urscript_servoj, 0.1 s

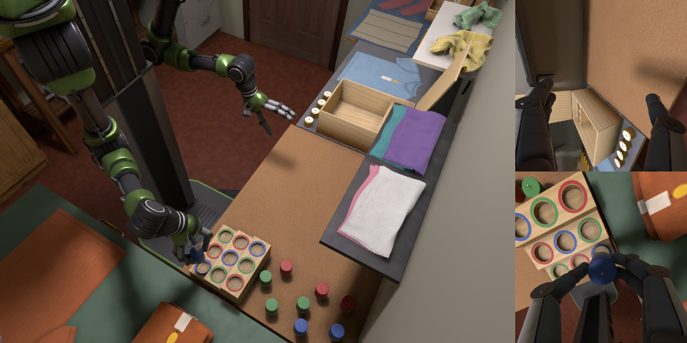R joints 26 -15 122 41 -98 89, 394 -313 953, 20 -7 -98, -34 -94 0, 30, tips 0 -24 145, 12 22 146, -12 24 147. L joints 5 -37 136 2 -83 -4, 373 213 1002, 84 0 -54, -54 0 -84, 126, tips 0 75 145, 12 -75 147, -12 -74 147. Torso joints 737. Base. Camera 759 -571 1909, -31 50 -81, 86 51 -1
servoj([0.4542, -0.2560, 2.1312, 0.7076, -1.7042, 1.5486]) # right
rq_move(194) # right
set_thumb([0.000, -0.024, 0.145]) # right
set_index([0.012, 0.022, 0.146]) # right
set_middle([-0.012, 0.024, 0.147]) # right
servoj([0.0792, -0.6404, 2.3774, 0.0390, -1.4443, -0.0714]) # left
rq_move(0) # left
set_thumb([0.000, 0.075, 0.145]) # left
set_index([0.012, -0.075, 0.147]) # left
set_middle([-0.012, -0.074, 0.147]) # left
set_torso([0.737])
set_base([0.000, 0.000, 0.0000])

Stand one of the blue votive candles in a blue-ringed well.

servoj([0.4645, -0.2714, 2.1501, 0.7116, -1.7098, 1.5415]) # right
rq_move(224) # right
set_thumb([0.000, -0.015, 0.143]) # right
set_index([0.012, 0.015, 0.144]) # right
set_middle([-0.012, 0.014, 0.144]) # right
servoj([0.0821, -0.6608, 2.3905, 0.0407, -1.4317, -0.0745]) # left
set_thumb([0.000, 0.076, 0.145]) # left
set_index([0.012, -0.074, 0.147]) # left
set_middle([-0.012, -0.074, 0.146]) # left
set_base([0.003, 0.000, 0.0003])
